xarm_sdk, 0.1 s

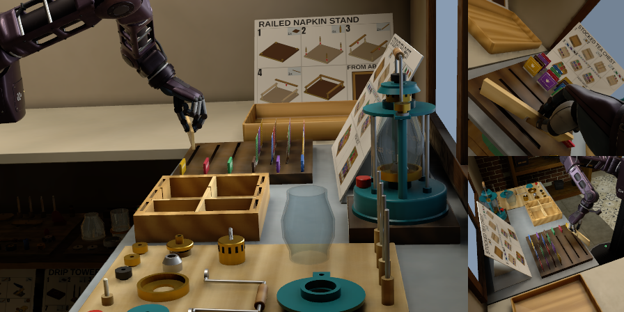R 483 -10 916, 1 0 -100, 99 -12 1, 2, tips 12 30 105, 21 44 106, 5 46 105, -8 34 50, -18 33 45. Base. Camera 402 -1701 1263, 10 97 -24, 99 -12 -6
arm.set_servo_cartesian([482.6, -10.3, 916.1, 179.4, -0.1, 83.0])
arm.set_gripper_position(19)
arm.move_thumb(12.3, 30.4, 104.8)
arm.move_index(20.8, 43.6, 105.8)
arm.move_middle(5.5, 46.0, 105.4)
arm.move_ring(-7.9, 33.6, 49.5)
arm.move_little(-17.5, 32.6, 44.8)
base.move(0.0, 0.0, 0.0)

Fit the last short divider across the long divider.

arm.set_servo_cartesian([485.5, -50.3, 930.6, 179.1, 0.1, 93.0])
arm.set_gripper_position(0)
arm.move_thumb(13.7, 41.0, 100.9)
arm.move_index(18.7, 36.9, 103.2)
arm.move_middle(4.6, 42.6, 103.6)
arm.move_ring(-7.9, 34.6, 47.8)
arm.move_little(-17.5, 33.6, 44.1)
base.move(-0.1, -0.1, 0.0)
